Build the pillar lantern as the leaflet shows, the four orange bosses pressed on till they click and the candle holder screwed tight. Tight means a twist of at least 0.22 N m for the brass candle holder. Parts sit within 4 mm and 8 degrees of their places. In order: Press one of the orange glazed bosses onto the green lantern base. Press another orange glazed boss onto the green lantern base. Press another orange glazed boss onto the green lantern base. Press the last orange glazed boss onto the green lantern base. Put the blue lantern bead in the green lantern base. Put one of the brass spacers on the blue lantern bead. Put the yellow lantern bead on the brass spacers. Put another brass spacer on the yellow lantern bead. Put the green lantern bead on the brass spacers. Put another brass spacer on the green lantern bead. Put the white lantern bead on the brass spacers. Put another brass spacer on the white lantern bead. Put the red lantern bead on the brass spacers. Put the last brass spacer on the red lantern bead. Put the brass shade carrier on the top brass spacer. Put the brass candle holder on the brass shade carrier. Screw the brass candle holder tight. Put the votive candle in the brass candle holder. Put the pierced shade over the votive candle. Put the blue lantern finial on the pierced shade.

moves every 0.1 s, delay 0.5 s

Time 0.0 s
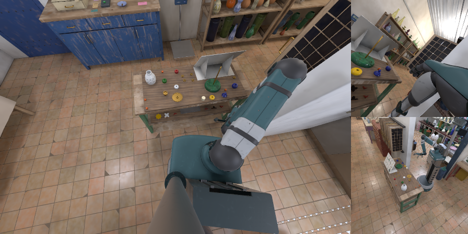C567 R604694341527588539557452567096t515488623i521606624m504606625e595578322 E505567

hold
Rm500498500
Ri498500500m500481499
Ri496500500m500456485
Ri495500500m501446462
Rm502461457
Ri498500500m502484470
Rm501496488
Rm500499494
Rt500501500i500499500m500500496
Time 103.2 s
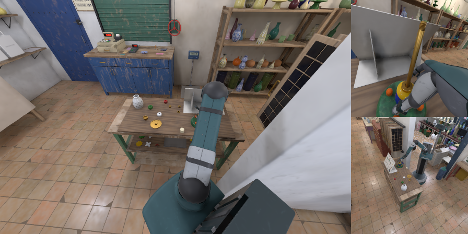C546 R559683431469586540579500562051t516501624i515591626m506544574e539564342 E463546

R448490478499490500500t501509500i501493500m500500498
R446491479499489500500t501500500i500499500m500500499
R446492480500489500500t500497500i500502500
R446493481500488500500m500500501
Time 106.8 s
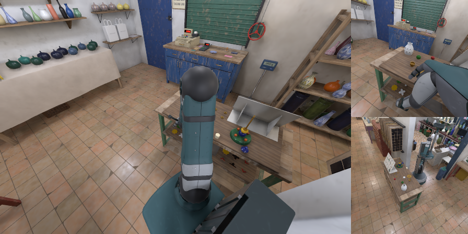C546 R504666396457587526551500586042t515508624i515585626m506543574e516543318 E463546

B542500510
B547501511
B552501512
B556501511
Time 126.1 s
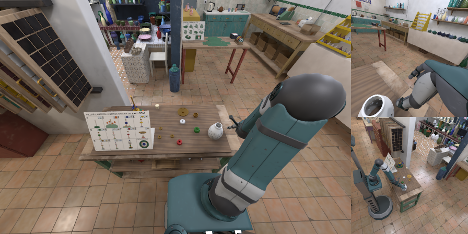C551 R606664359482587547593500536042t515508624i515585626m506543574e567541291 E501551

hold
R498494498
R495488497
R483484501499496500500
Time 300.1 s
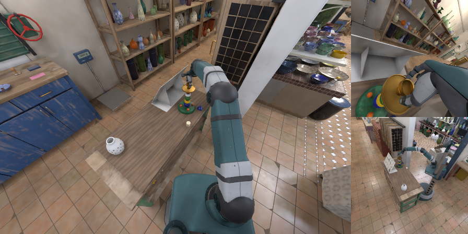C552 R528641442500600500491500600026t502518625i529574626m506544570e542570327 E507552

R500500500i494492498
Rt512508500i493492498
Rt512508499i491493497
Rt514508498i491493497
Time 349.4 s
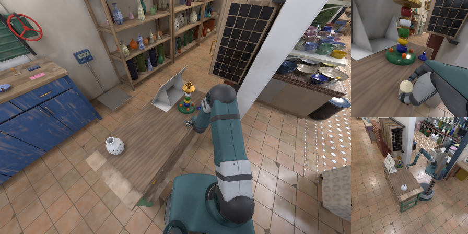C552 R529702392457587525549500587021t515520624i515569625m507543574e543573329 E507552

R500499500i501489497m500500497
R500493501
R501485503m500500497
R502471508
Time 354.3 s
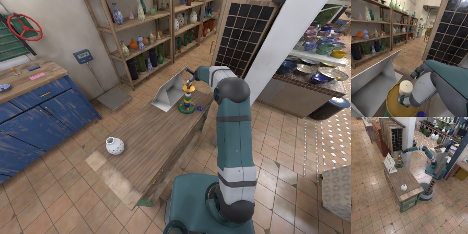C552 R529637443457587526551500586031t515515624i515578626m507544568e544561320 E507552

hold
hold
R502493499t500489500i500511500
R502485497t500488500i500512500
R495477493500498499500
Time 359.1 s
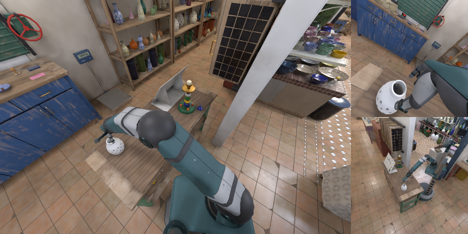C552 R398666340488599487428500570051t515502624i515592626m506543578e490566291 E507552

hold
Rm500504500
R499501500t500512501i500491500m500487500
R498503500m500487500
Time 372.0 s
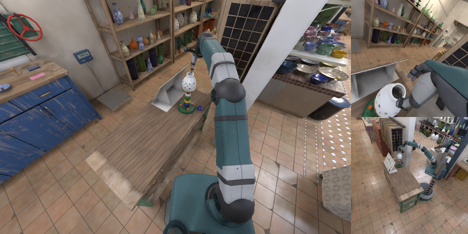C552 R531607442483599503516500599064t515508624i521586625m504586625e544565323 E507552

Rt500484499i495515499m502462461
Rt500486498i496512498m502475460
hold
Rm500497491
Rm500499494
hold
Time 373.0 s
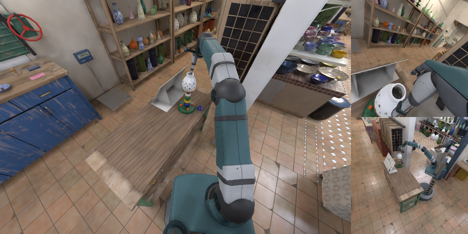C552 R531607442483599503516500599070t515488623i515604624m506543579e544565323 E507552

R527505491502511505500t500512500i500489500
R530520490503513507500t500512500i500489500
R528535492503512507500t500511500i500489500
R522544493502510505500t500510500i500495500
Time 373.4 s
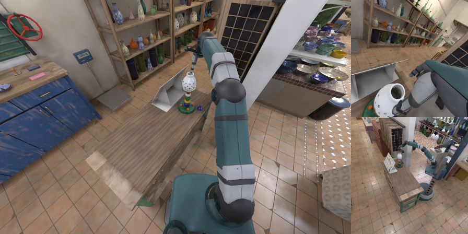C552 R532606442483598503517500598056t516497624i515592626m506544574e544565323 E507552

R517549495502508504500t500509500i500494500
R514550495502507504500t500500499i500495499
R515551494502507504500t500508498i501485497m500500498
R516550495502507504500t500503499i500496499m500500499
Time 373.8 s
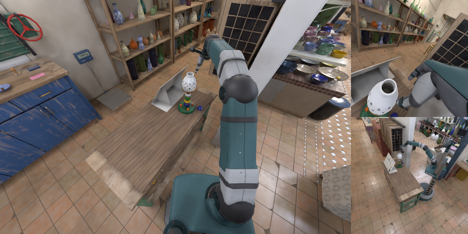C552 R541608439476597510532499595035t515511625i515579626m506544574e548557317 E507552

R516550495502507504500t501511498i501492498m500500498
R515550495503507504500t500499501i500503501m500500501
R515551495503507504500i499506501
R515551495502507504500
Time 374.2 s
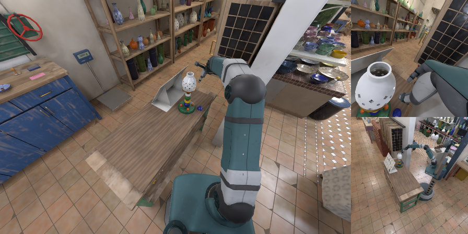C552 R549629436471594516544498590021t515522624i515571626m506544574e551556316 E507552

R514550495502506504500
R513551495502506504500
R513549495502506503500
R512547496502505503500
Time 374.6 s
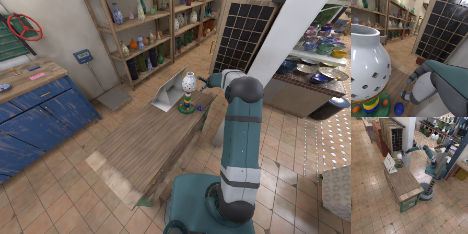C552 R555650434467592523553498585010t516529623i516563624m506544573e553561320 E507552

R509538497502504502500
R506526498
R504514499500501501500
R502505499
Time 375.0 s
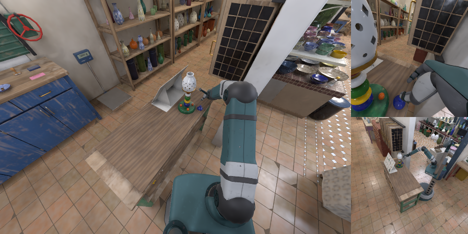C552 R560672433464589529562499579017t515524624i515570625m506544574e556570326 E507552

hold
R500500500501500500500
R500500500
hold
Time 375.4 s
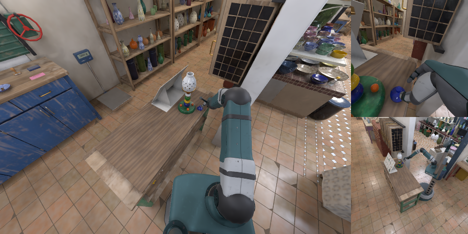C552 R564689431463587533566500575018t515524624i515570625m506544574e559580332 E507552

R499502502
R496506506500499500500
R493512511t500505500i500497500
R492516513500498500500
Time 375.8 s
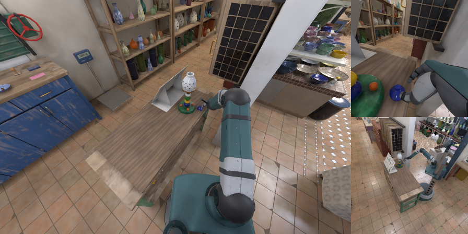C552 R564690431463587533566500575018t515524624i515570625m506544574e559581332 E507552

R493517511t500505500i500497500
R495515507500499500500t500504500i500497500
R498510503t500504500i500497500
Rt500504500i500497500
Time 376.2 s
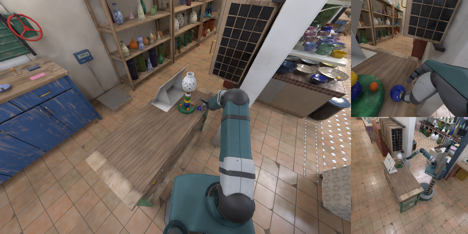C552 R563692433462587533566500575017t515524624i515570625m506544574e558584334 E507552

Rt500504500i500497500
Rt500499500i500497500
Ri500497500
Rt500504499
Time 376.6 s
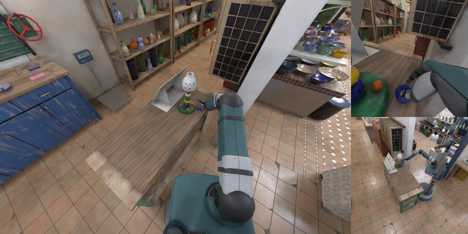C552 R561698437462587532564500576010t516530624i516566625m506544574e557590336 E507552

Rt501511497i501493498m500500498
Rt501516495i502488495m500500497
Ri502487495m500500497
R500496500t501514496i502487496m500500497
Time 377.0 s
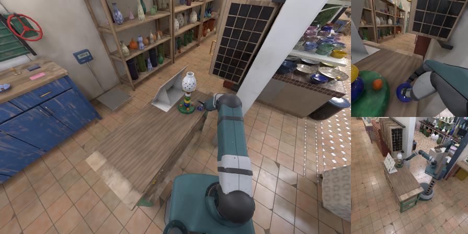C552 R561699437462587532564500577006t516533624i516563625m506544574e557591337 E507552

R500489500m500500497
R499476499m500500497
R498462499m500500497
R496451499500499500500
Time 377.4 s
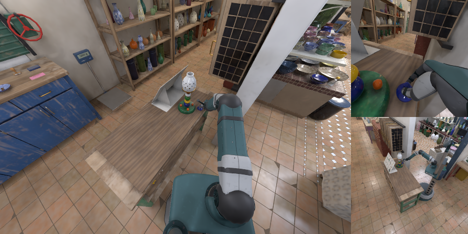C552 R561699437462587532564500576002t516536624i516561625m506544572e557591337 E507552

R495447499i502486495m500500497
R495445499
R496445499m500500497
R496445499499499500500
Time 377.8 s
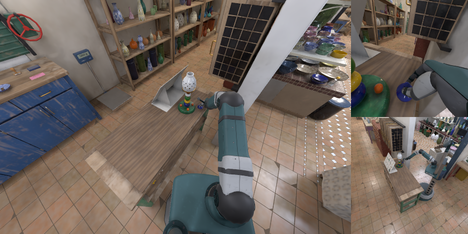C552 R560692437462587532564500577002t515536624i516562625m506544568e557587335 E507552

R495446498
R495445499500499500500
R496445499
R496446499
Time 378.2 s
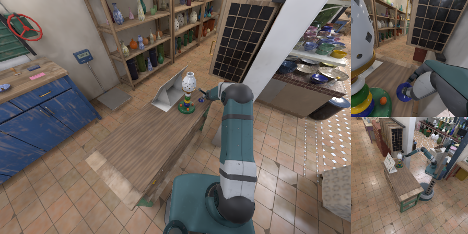C552 R559669436462587532564500577002t515536624i516561625m506544565e556572328 E507552

R496445499
R494445499500499500500
R490446499500498500500
R486449499499497500500
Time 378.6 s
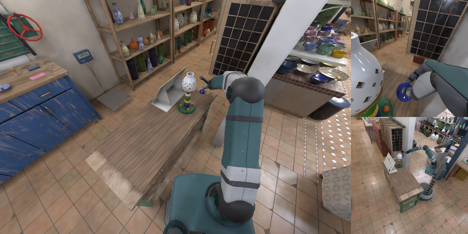C552 R557646436461587531563500578002t515536624i516561625m506544563e554560319 E507552

R481451498499497500500
R477462497500496500500
R472479497500496500500
R474494498500496500500
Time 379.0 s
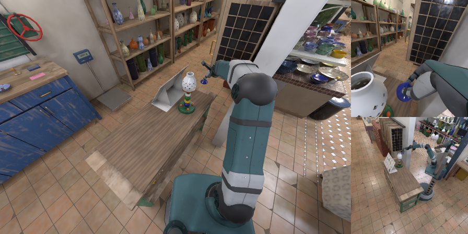C552 R555622435461587531562500578002t515536624i516561625m506544563e553552311 E507552

R481506498500497500500
R489509499t502513495m500501499
hold
hold
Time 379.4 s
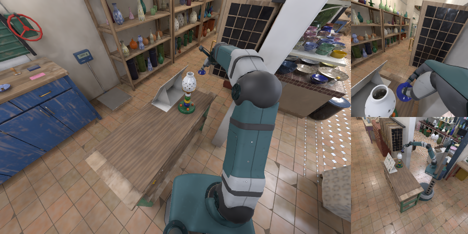C552 R545603434459587528557500582002t515536624i516561625m506544563e549548306 E507552

hold
hold
R493500504500499500500
R486501510500498500500
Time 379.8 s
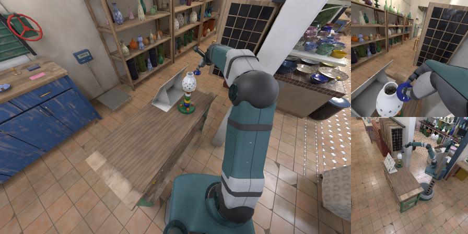C552 R539605434458587527555500583002t515536624i516561625m506545563e548548306 E507552

R481503515500497500500
R479503517501497500500
R483504513501497500500
R489505507
R495507503
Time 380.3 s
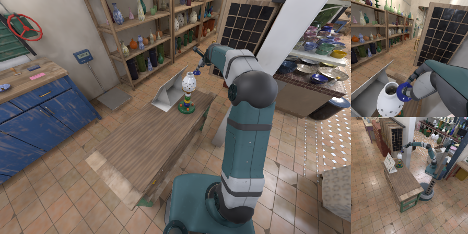C552 R538605434458587527555500584002t516536624i516561625m506545562e547549307 E507552

R499507501
R500508500
R500507499t502510497i501490497
R500504499t501503499i500497499
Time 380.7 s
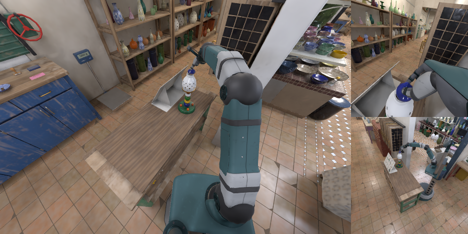C552 R530607441457587525550500586002t516536624i516561625m506545562e545554313 E507552

Rt500499500i500501500
R500500500t499497500i500503500
Rt500495500i501505500
Rt500490500i500507500m500499505
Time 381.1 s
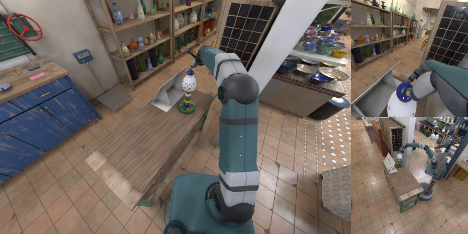C552 R529610442457587525550500586002t516536624i516561625m506545562e545555314 E507552

Rt500492500i499504500m500498507
Rm500498508
Rm500500506
Rm500500502
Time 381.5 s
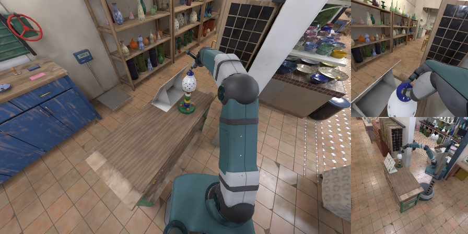C552 R529611441457587525550500586006t516534624i516563625m506545562e545555314 E507552

Rm500500502
Rm500500502
hold
R501499499t500492500i500507500
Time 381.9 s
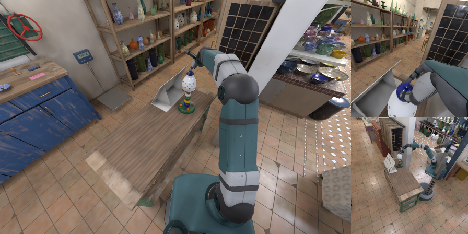C552 R529611441457587525550500586016t515525624i516569625m506543570e545555314 E507552

R504495497t500490500i500510500m500501501
R509489494500501500500
R518483485499503500500
R527480475499504500500
R533481468500505500500
R535484465500505500500
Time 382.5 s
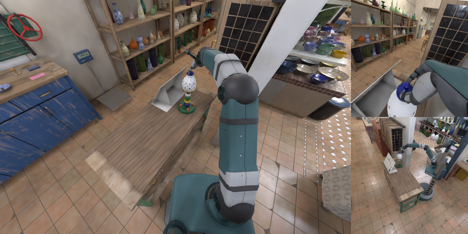C552 R529611441457587525550500586019t515523624i516571625m506543574e545555314 E507552

R533485465499505500500
R530486467499505500500
R522489475500504500500
R514492484500502500500
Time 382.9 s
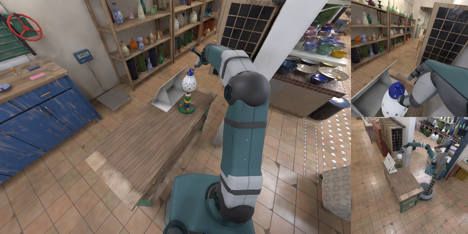C552 R536605435458587527554500584031t515515624i516579625m506544574e547549307 E507552

R507496493499501500500
hold
hold
hold
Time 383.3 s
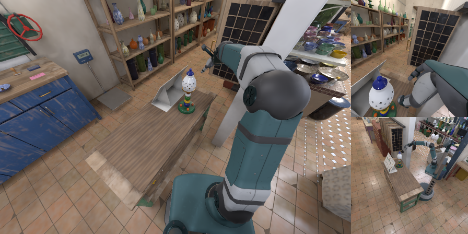C552 R550598420460587530560500580032t515515624i516579625m506544574e550540292 E507552

hold
hold
hold
hold
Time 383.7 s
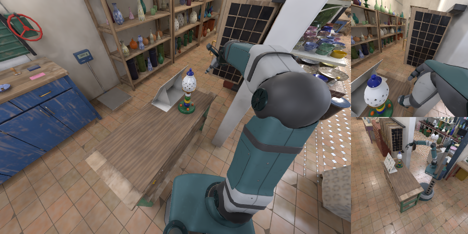C552 R554596416461587531562500578032t515515624i516579625m506544574e551538288 E507552

hold
hold
hold
hold
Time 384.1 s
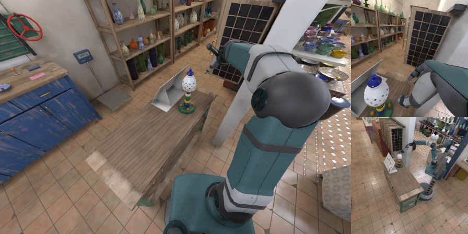C552 R554596416461587531562500578032t515515624i516579625m506544574e551538288 E507552

hold
hold
hold
hold
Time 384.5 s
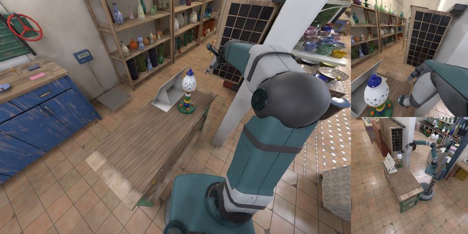C552 R554596416461587531562500578032t515515624i516579625m506544574e551538288 E507552

done
